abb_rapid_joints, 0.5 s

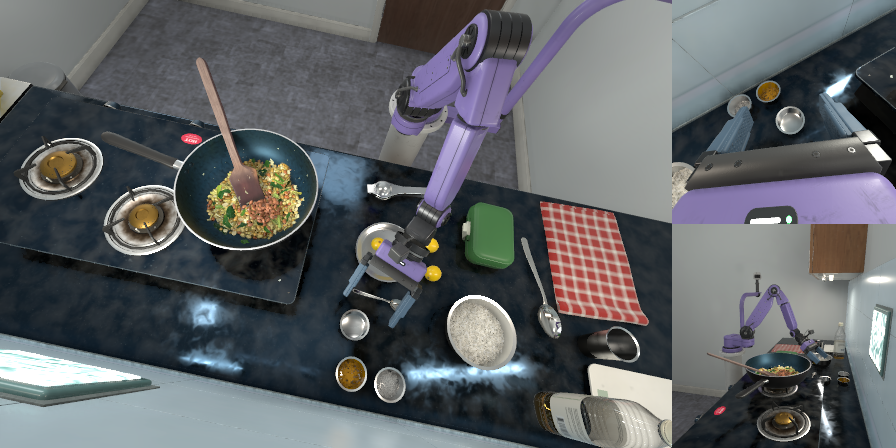R joints 17 -27 29 130 -135 39 -17, 571 -58 144, 75 -32 -57, -39 -92 0, 94. Camera 702 -162 754, -42 0 -91, -19 98 9
MoveAbsJ [17.1,-27.3,29.3,130.3,-134.9,39.0,-17.4], vmax, fine, tool0;
g_MoveTo 94.0;

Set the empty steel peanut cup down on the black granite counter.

Stop;
